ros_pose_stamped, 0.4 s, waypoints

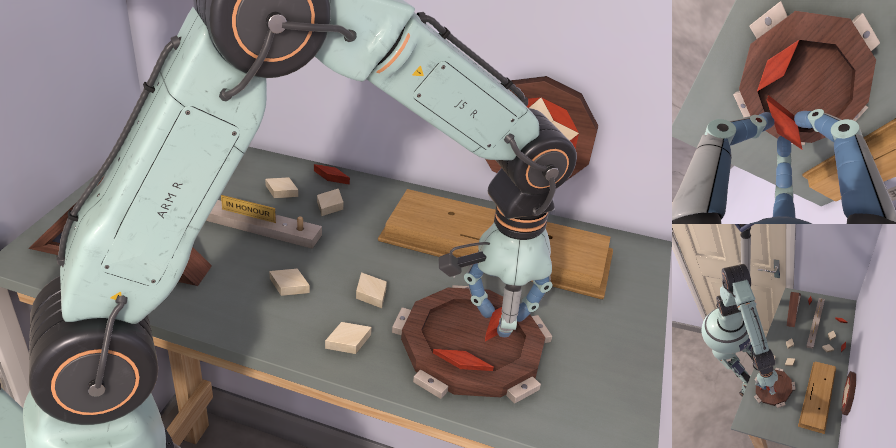R 399 -247 957, 3 -1 -100, 87 50 2, 27, tips 0 -21 146, 20 11 146, -18 10 146. Base. Camera -283 -524 1621, 62 51 -59, 64 -77 1
pose: {position: {x: 0.3992, y: -0.2468, z: 0.9574}, orientation: {x: 0.501, y: 0.865, z: 0.003, w: 0.018}}
gripper: {position: 0.0266}
thumb: {thumb_x: 0.0000, thumb_y: -0.0205, thumb_z: 0.1459}
index: {index_x: 0.0197, index_y: 0.0114, index_z: 0.1464}
middle: {middle_x: -0.0177, middle_y: 0.0105, middle_z: 0.1463}
base: {forward: 0.0000, left: 0.0000, turn_left: 0.000}

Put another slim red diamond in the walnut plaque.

pose: {position: {x: 0.3977, y: -0.2676, z: 0.9344}, orientation: {x: 0.501, y: 0.865, z: 0.001, w: 0.002}}
gripper: {position: 0.0118}
thumb: {thumb_x: 0.0000, thumb_y: -0.0171, thumb_z: 0.1440}
index: {index_x: 0.0119, index_y: 0.0065, index_z: 0.1435}
middle: {middle_x: -0.0121, middle_y: 0.0096, middle_z: 0.1439}
base: {forward: -0.0005, left: -0.0003, turn_left: 0.000}
